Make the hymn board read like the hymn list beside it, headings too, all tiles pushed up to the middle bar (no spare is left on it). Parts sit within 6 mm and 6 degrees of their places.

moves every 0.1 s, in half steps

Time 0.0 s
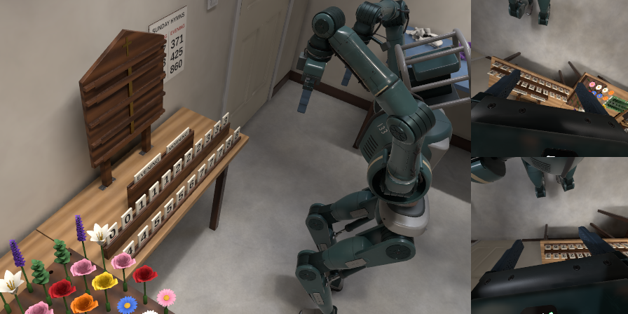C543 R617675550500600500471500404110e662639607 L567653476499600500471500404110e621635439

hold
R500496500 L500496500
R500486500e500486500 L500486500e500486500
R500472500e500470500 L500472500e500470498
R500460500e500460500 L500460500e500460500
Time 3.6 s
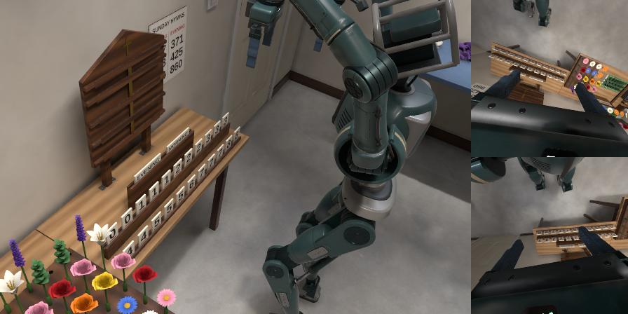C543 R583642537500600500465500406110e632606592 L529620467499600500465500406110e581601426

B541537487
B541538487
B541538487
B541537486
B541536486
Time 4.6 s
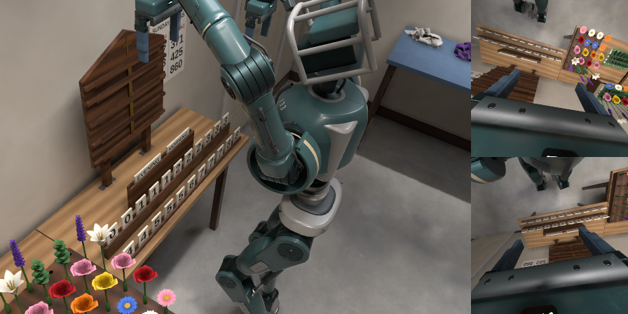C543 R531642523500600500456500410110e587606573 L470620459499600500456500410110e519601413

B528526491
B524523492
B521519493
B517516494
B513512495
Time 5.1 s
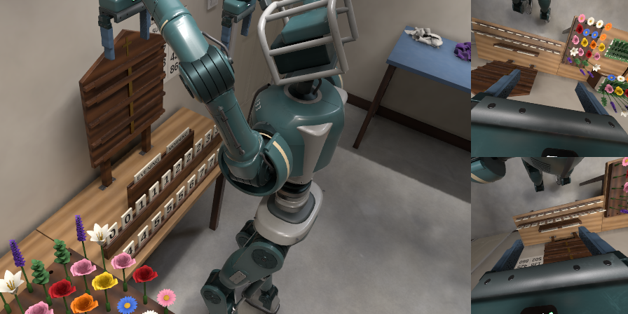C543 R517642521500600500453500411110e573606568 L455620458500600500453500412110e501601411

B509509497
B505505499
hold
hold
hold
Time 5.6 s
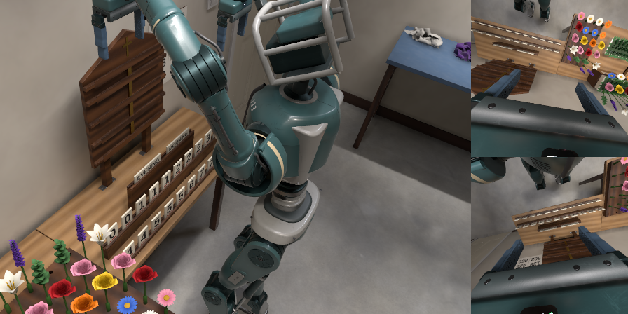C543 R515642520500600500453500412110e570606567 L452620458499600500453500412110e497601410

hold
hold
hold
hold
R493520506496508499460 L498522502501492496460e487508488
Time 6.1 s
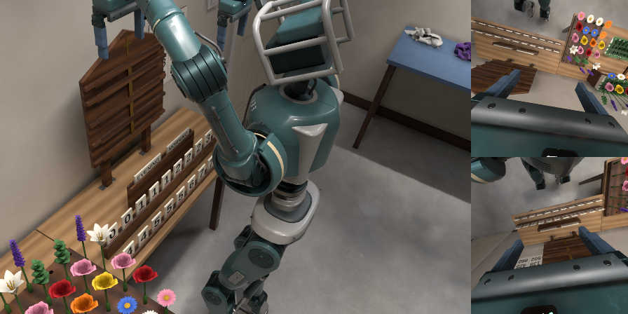C543 R514642520500600500452500412110e570606567 L452620458500600500454500411110e497601410

R486542509491516498460 L497546507502482491460e475518477
R476560513487524497460 L492566510503476487460e463528471
R473570516485528495460 L492576512504470483460e454536467
R471574518484530493460 L492580512506468482460e452542465
R471574516485532495460 L492580512506468482460e452548467
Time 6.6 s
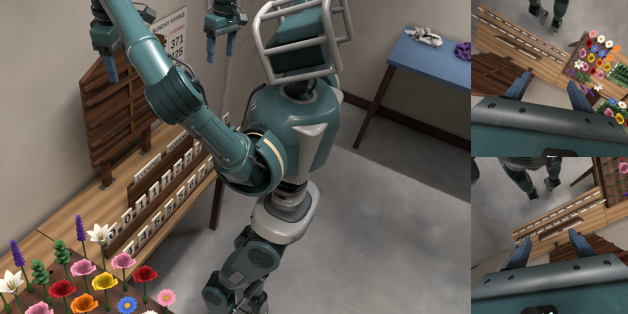C543 R508660524503599486432492427069e568611574 L450640461513599506478508403069e487609402

R471576516483532496461 L492582512506468482461e453552469
R471576518483530496500 L493580514504468483500e453554471
R471576518483530496500 L493580514504468483500e455556473
R469574519485532495500 L490580512506468482500e462558473
R469574517485532495500 L490580512506468482500e468556476
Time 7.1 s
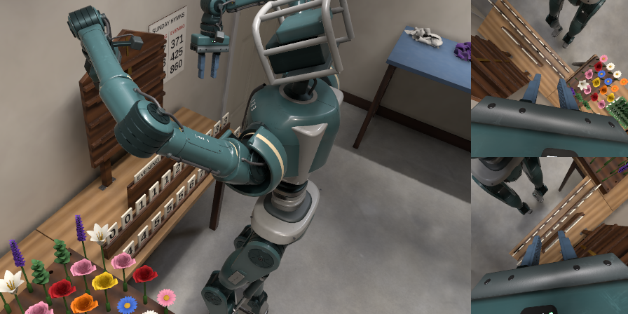C543 R500681529501595470413486452034e565619582 L447662464526595517511514402034e475624395

R469574517485530497500 L491580514506468482500e471556478
R469576519483530497500 L491580514504468483500e473554479
R469576519483532496500 L491580514504468483500e477554480
R469574519485532495500 L491580514507468484500
R469574519485530495500 L491580514507468484500
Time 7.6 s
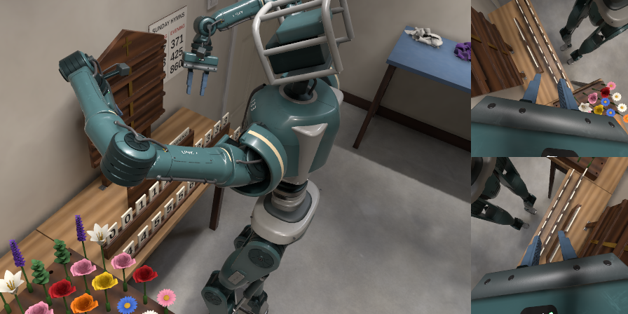C543 R492702534494590457403485482034e560630588 L445685468533589531542515411034e468639389

R469574519483530496500e486560530 L489580515504470483500e485548487
R468574521483532496500e487562527 L489580515504468483500e485550489
R468574521485532495500 L487580515506468482500
R469574519485530497500 L488580513507468484500
R467574519485530497500e490568521 L488580513505468485500
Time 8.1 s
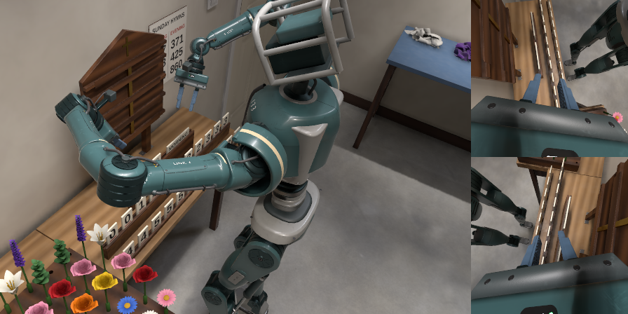C543 R483723539484583446401489512034e556645594 L442707472536582546569510428034e465651387

R468576521483532496500e492570518 L487578515504468483500e491546496
R468576521483532496500 L485580515504468483500e491544498
R467576517485530495500 L486578513505468485500
R463582508485528497500 L490566510505472487500
R460588496487526497500 L492550510504480489500
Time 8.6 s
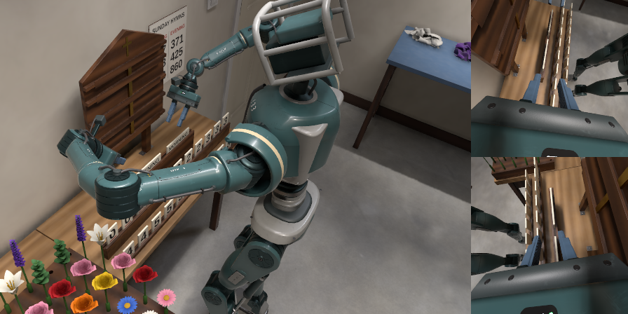C543 R474745543472575440409498540034e552663597 L439727476533574558587501450034e462661386

R462584477491520498500 L493528506503488495500
R465576462494512499500
R471562459 L502500498500500500500
R478548464
R487526478
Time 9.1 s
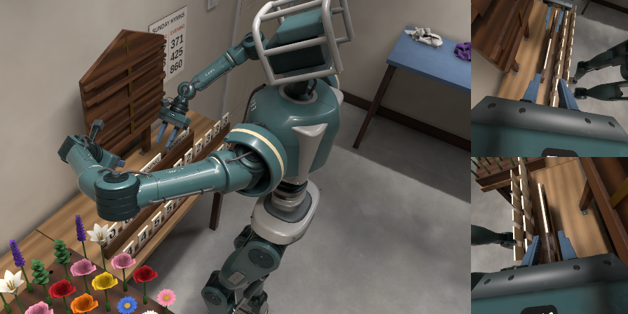C543 R466762534468573440412500547034e541678591 L438729476532573560588500453034e462663387

R496508493
hold
hold
R499522484
R496542470502500500484
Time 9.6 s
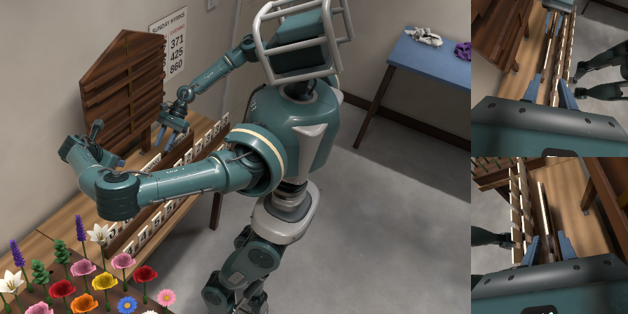C543 R466766531468573440412500547033e540680590 L438729476532573560588500453034e462663387

R492546465
R488536472
R492520483
hold
hold
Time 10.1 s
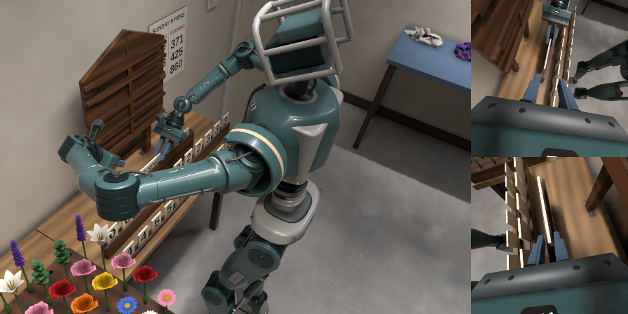C543 R464772526468574440412499547018e536685586 L438729476532573560588500453034e462663387

R500500502500500500482
hold
hold
hold
hold
hold
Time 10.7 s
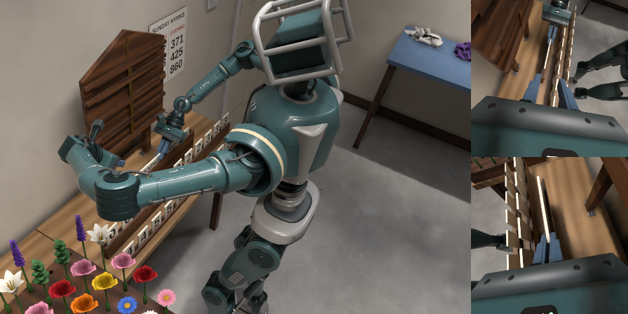C543 R464772526468574440412499547005e536685586 L438729476532573560588500453034e462663387

R500474500e499472504
R500446500e495450507
R503428505
R505420515500498502500 L501500506
R510418539501498506500 L512508526
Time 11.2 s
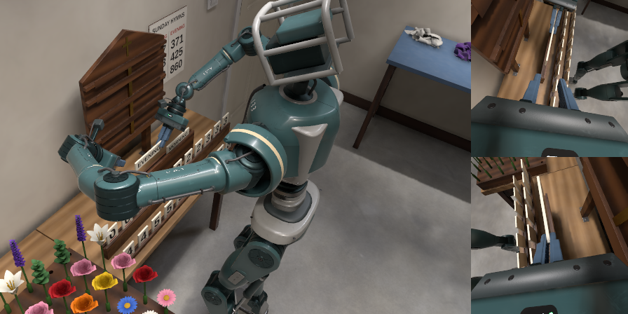C543 R465755529467574441412498547005e537673589 L438729477532573560588500453034e462663387

R515424560500500508500 L525520548
R518426574500500510500 L535528570
R519428580501498512500 L541534585e471502564
R519428580501498512500 L544536593e471500574
R519428580500498510500 L544538593
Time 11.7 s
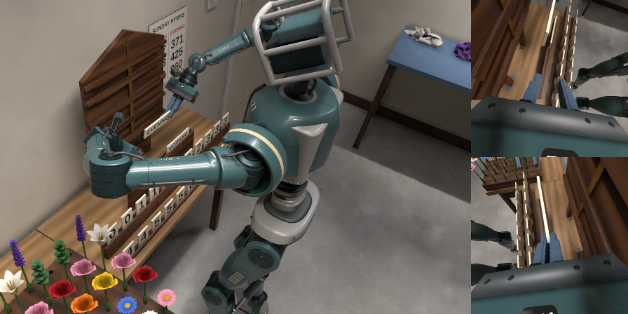C543 R470735550460570441412488546005e556664599 L449738499533573560588500452034e456664401

R519428580500498510500 L544538593
R519428580501498512500e563482515 L542538591
R519430578503500512500 L541542587
R519430580502500510500 L540548583500498500500
R521428579500498510500 L539558576
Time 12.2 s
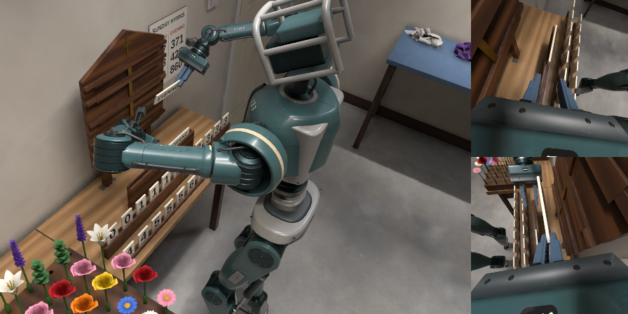C543 R475717569454567442413480546005e573660603 L459749521533573560588500452034e451670424

R519428580501498512500 L535562568
R519428578501500512500 L528558555
R521428577500500510500 L521548541
R521428577502498510500 L511528522
R518430576503498512500e510486498
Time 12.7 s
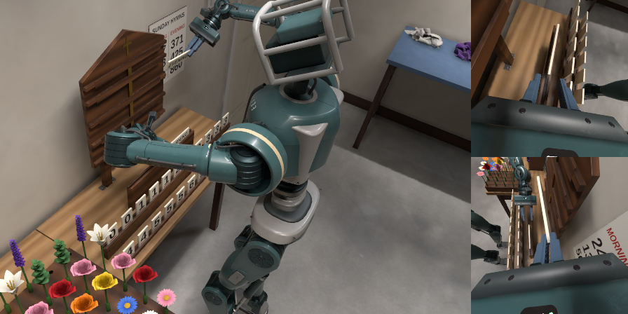C543 R480697591448562442415470544005e582659603 L466762534532573560588500453034e453680439

R516442564500500510500
R510454549500500508500 L498500498
R506476527
R502492508
hold
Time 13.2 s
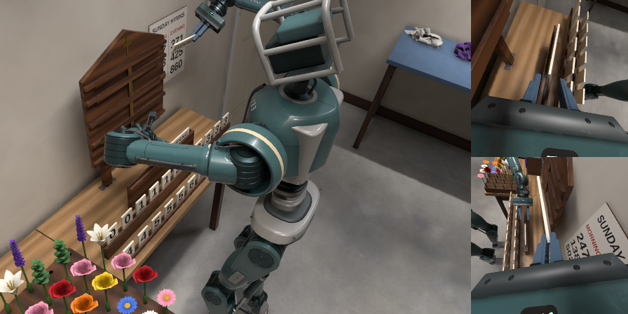C543 R483687602444559442417465544005e582657603 L466762534532573560588500453034e453680439

hold
L508520517500502502500
L515538532498502502484
L518542535
L514534528500500502500
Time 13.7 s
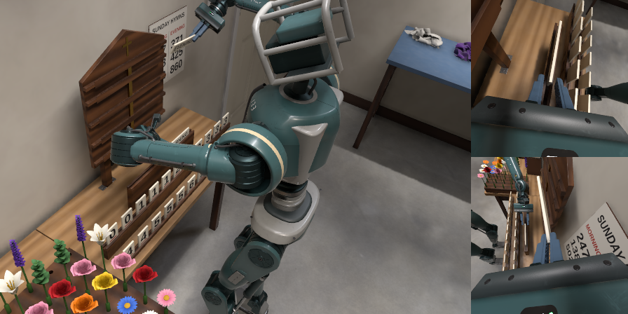C543 R483688602444559442417465544005e582657603 L469768539532574559588501452023e455685445

L509520514
hold
hold
L500500500500500500482
hold
hold
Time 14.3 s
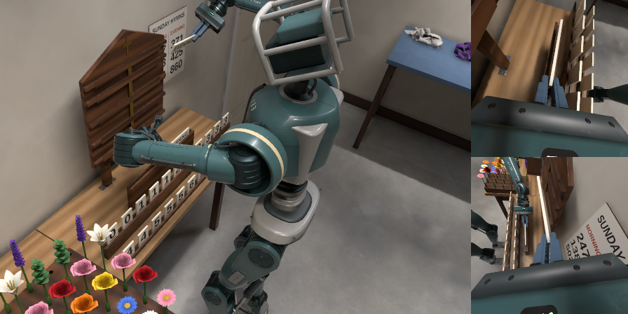C543 R483688602444559442417465544005e582657603 L470771541532574560588501452006e456687447

hold
hold
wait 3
L500474500e494472501
L500446498
L494428493
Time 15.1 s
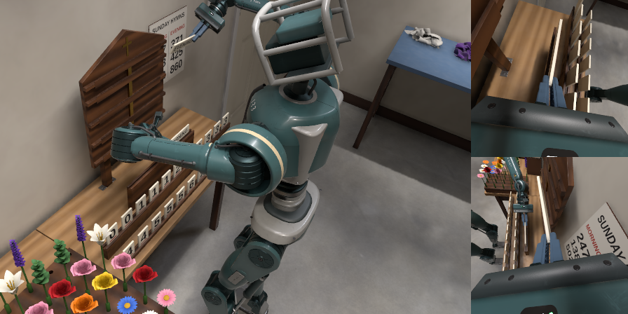C543 R483688602444559442417465544005e582658603 L470765541531574560588502452005e455681447

L490424484502502500500
L473424467505502503500
L457428450505500505500
L448432439507500505500
L443434436507502505500
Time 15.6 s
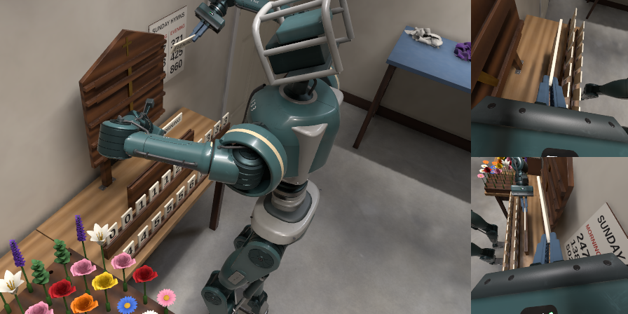C543 R483688602444559442417465544005e582658603 L461745531529572563587507452005e452668432

L443436434508502507500e500474416
L443436436508502507500e506474421
L443434436509502506500e510482422
L443436434508502507500
L443436434508502507500
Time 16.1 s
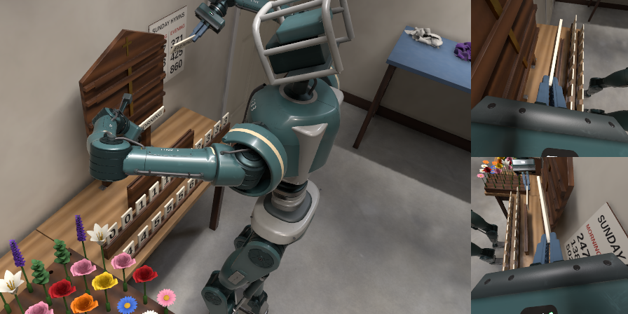C543 R483688602444559442417465544005e582657603 L445727512526569567586516451005e453662409

L443434436508500507500
L443436436507500505500
L443436434508502507500
L443436434509502506500
L443436436509500506500e519488463
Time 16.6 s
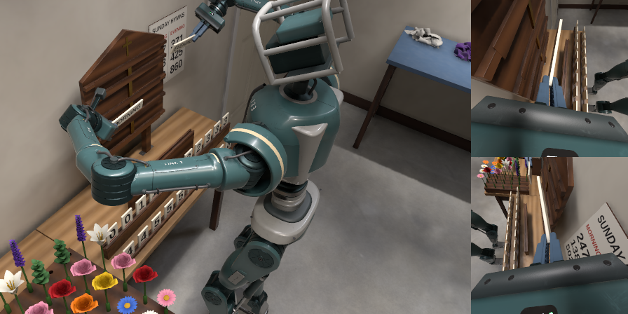C543 R483688602444559442417465544005e582657603 L430710494522565572584524452005e459661393

L443436436508500507500e515490472
L443434436508500507500e511496477
L443436434508502507500e509496484
L443438436508502507500e508490490
L452448447505500505500
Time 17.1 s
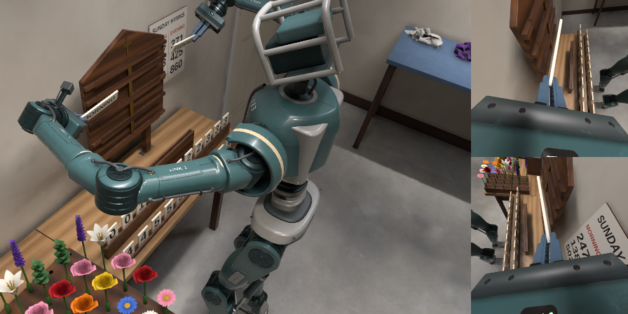C543 R483688602444559442417465544005e582657603 L414692476519561577582533454005e462658387

L465460460505500503500
L481476479
L492494493500500502500
hold
L500500502
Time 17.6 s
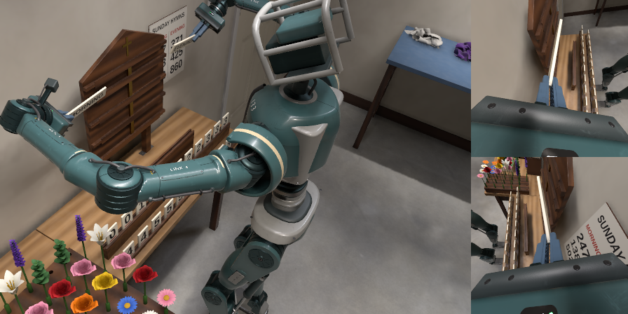C543 R483688602444559442417465544005e582657603 L409686471518560578582535454005e463657387

hold
hold
R491500508507504496500 L492500500493496504500
R483500514515506493500 L482502500483492508500
R477500517516508490500 L478502501480490510500
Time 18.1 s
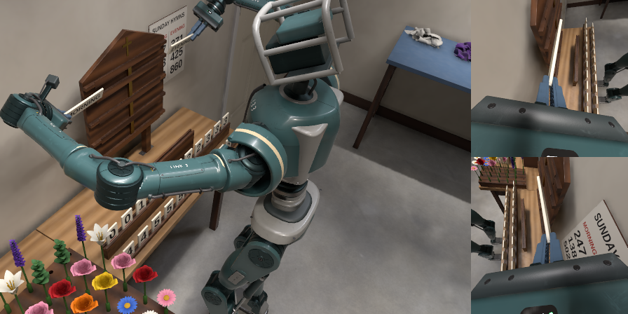C543 R481688604445564446417465544005e580656603 L408686471514565575582535455005e462656388

R477502517514508491500 L476502501482490510500
R477502515509504496500 L475500507489494506500
R476502513503502497500 L476502511496498501500
R482508510499500494500 L482508510497500495500
R491510506493500487500 L491510506493500487500
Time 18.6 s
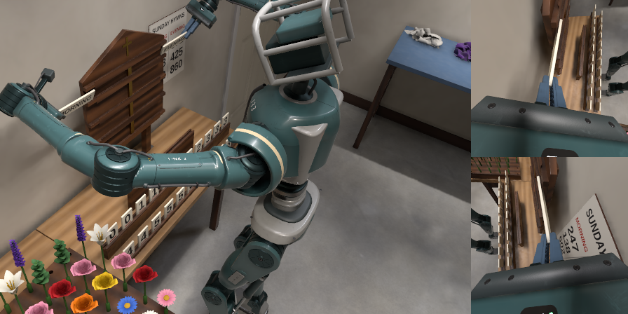C543 R475689608448571452416469545005e572654601 L401687473510572568583531455005e460653395

R495508503487500478500 L495508503489500478500
R493506504484500471500 L493508504484500473500
R490502502483500469500 L491506506479500470500
R491500498485500470500 L493504508480500472500
R489500486491500479500 L504502518486500483500
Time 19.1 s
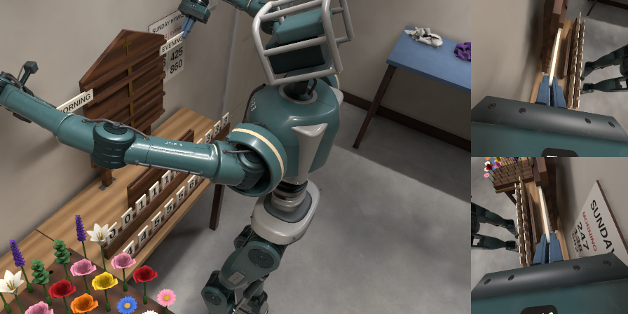C543 R473689608467574442412497548005e553654596 L400688474530575559588503452005e454654414

R483500469 L515502532492500493500
R475498450500500498500e502484498 L529500549
R467498440 L536500564
R464500436 L534502564e503482505
R467500444 L531504557498500500500
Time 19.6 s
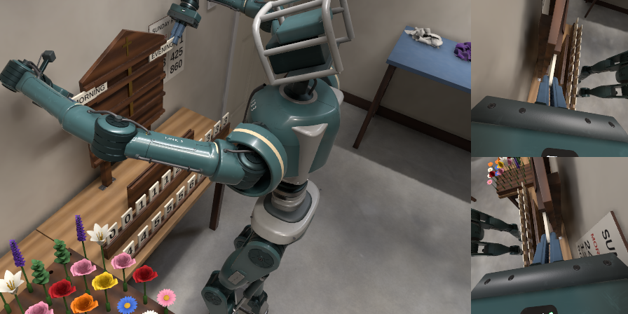C543 R465689593468574441412500547005e551651594 L408688489531576558588501452005e454651417

R477500458 L523502542
R486500472500500500525 L516502527498500500525
hold
R500500502 L500500500
R504500511 L492498490
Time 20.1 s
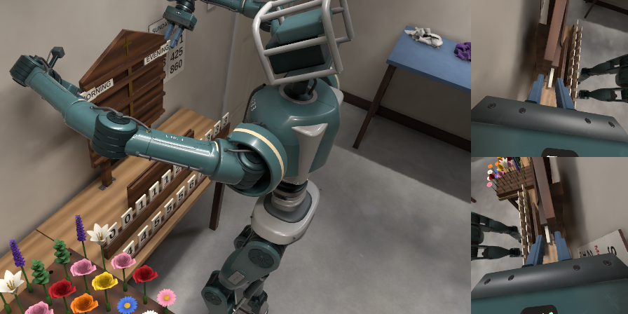C543 R463689589468574441412500548027e550650594 L410688493531576557588500452029e454650418

R510500518 L488500482
R517500531498502502500 L483500469502498502500
R522500538497506505500 L481500459506494501500
R518500527490512510500 L489500470514488497500
R510500508485518517500 L499502488524482497500
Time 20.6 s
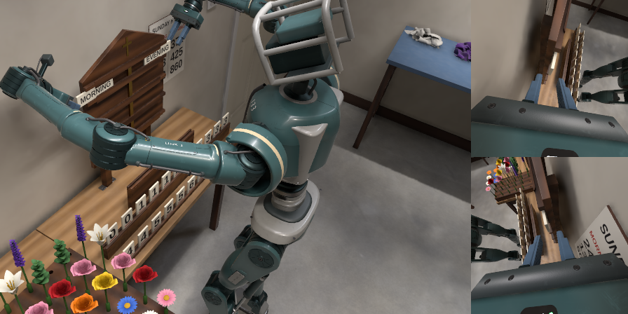C543 R467689596460569440415497553030e556653597 L407688486527571565591503458030e455652412

R505502497484522520500 L506502499528478496500
R502502491482522520500e566516521 L509500502528476496500
R502500489482522520500 L509500504528476496500
R502500491482524520500 L509500502528478496500
R502500491482524522500 L509498502528478496500
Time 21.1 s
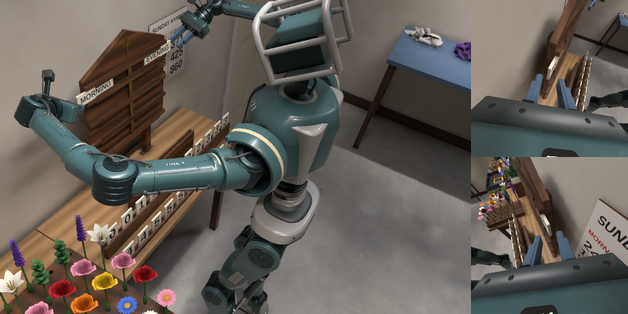C543 R468690594435549442430492571030e573658602 L409688487513551585598509480030e459659393

R503500493482522522500 L509500502528476496500
R503500493482522520500 L507500503530478496500
R503500493482522520500 L506502501530478496500
R503500493482522520500 L508500500528478496500
R503500493482522522500 L508500500528478496500
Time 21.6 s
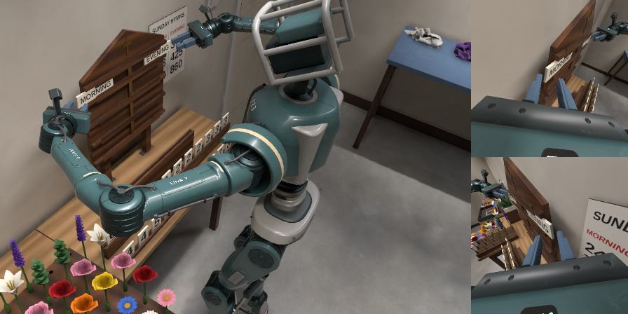C543 R468690591416525452449493586030e587666604 L412688487494525597600507504030e465667381

R505500493482522522500 L508500500527478494500
R505500495482522520500 L506502499527478494500
R503500497483520518500 L506500499524480497500
R503500497487516515500 L505502497520482498500
R502500498494510509500 L502502498512490497500
